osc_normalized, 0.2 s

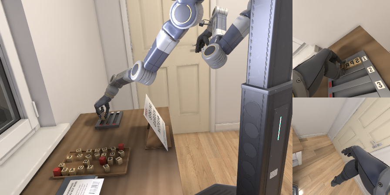R 421 -166 335, 0 0 -100, 100 0 0, 96, tips 15 -12 123, 21 106 124, 4 106 125, -13 107 122, -28 104 102. L 577 473 39, 0 1 -100, -38 -92 -1, 6, tips 13 -33 124, 15 -63 125, 6 -45 63, -10 -42 56, -22 -42 51. Base. Camera -587 724 550, 85 -40 -34, -46 -88 -10

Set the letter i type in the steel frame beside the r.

[0.003, 0.002, -0.001, 0.000, 0.000, 0.000, -1.00, 0.000, 0.000, 0.000, 0.000, 0.000, 0.000, 0.000, 0.000, 0.000, 0.000, 0.000, 0.000, 0.000, 0.000, 0.000, 0.015, -0.007, -0.013, 0.000, 0.000, 0.000, 1.00, 0.000, 0.000, 0.000, 0.000, 0.000, 0.000, 0.000, 0.000, 0.000, 0.000, 0.000, 0.000, 0.000, 0.000, 0.000, 0.000, 0.000, 0.000]
